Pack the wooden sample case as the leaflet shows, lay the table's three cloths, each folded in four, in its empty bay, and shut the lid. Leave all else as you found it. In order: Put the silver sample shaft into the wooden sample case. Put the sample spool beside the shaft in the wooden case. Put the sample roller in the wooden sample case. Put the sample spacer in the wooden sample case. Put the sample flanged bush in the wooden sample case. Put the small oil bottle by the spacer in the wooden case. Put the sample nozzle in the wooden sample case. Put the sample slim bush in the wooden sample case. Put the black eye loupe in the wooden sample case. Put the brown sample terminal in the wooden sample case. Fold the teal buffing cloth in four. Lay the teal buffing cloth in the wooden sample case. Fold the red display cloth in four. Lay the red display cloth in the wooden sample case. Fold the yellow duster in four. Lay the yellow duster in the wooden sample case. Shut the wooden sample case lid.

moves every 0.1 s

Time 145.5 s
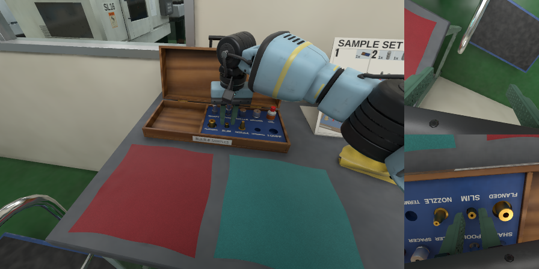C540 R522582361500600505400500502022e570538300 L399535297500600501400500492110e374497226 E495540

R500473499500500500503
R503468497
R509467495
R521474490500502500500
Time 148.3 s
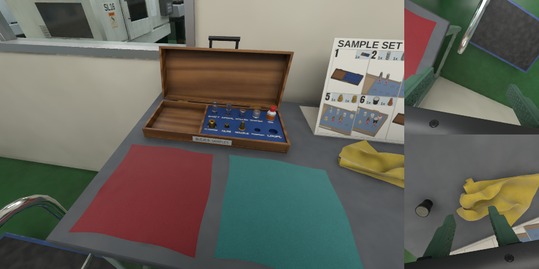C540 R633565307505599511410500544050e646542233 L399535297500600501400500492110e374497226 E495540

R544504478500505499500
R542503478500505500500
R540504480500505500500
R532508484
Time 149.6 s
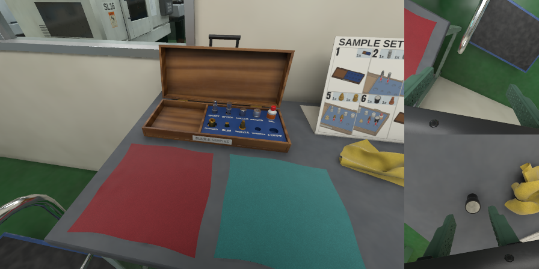C540 R659571294507599511415500552050e648545217 L399534297500600501400500492110e374496226 E495540

R505517508
R505522509
R503526507
R502526503
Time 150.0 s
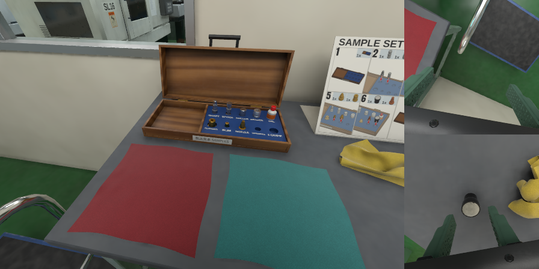C540 R661580297507599510415500552050e648545218 L399534297500600501400500492110e374496226 E495540

R501521501500500500500
R500515500
R500508500
hold
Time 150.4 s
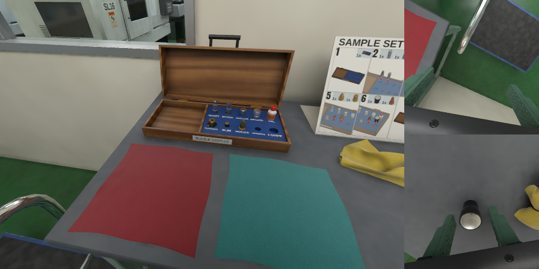C540 R661587297507599510415500552050e648545217 L399534297500600501400500492110e374496226 E495540

hold
hold
R500500500500500500496
hold
R500500500500500500496
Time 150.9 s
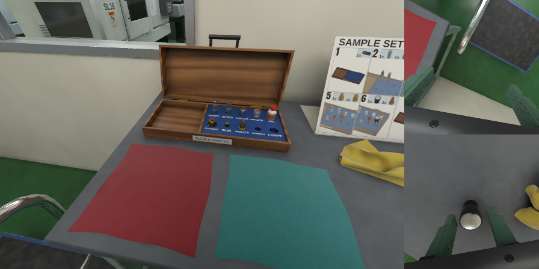C540 R661587297507599510415500552046e648545217 L399534297500600501400500492110e374496226 E495540

R500500500500500500496
R500500500500500500496
R500500500500500500496
R500500500500500500496
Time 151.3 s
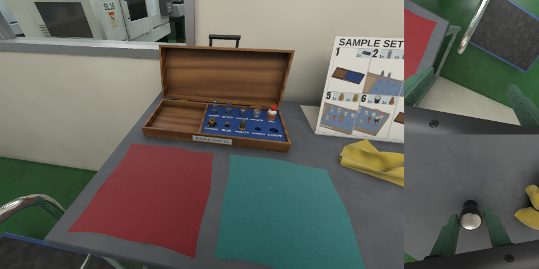C540 R661587297507599510415500552035e648545217 L399534297500600501400500492110e374496226 E495540

R500500500500500500496
R500500500500500500496
R500500500500500500496
R500500500500500500496
hold
R500500500500500500496
hold
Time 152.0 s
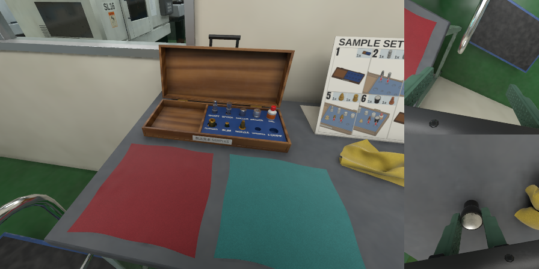C540 R661587297507599510415500552030e648545217 L399534297500600501400500492110e374496226 E495540

hold
R500494500
R500488500
R499479500
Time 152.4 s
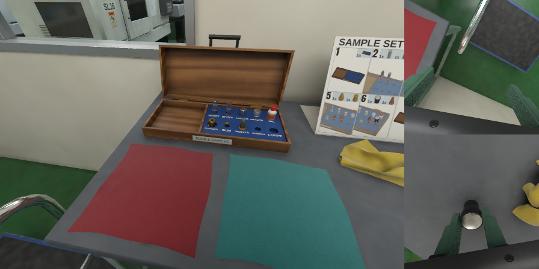C540 R661585297507599510415500552030e648545217 L399534297500600501400500492110e374496226 E495540

R499472500
R498464501
R496461502499500501500
R489464505499499501500
